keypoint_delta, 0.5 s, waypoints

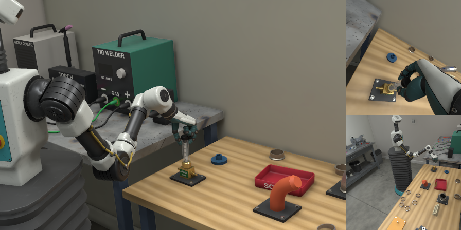R -17 760 1815, -1 100 1, 88 1 47, 17, tips 15 30 124, 24 60 125, 6 64 125, -10 41 57, -21 41 52. Base. Camera 916, -3 34 94, 100 8 0

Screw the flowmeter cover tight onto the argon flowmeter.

R502500500516501529487500470t502519494i498490496m499489495r499502498l500500499 B500500500
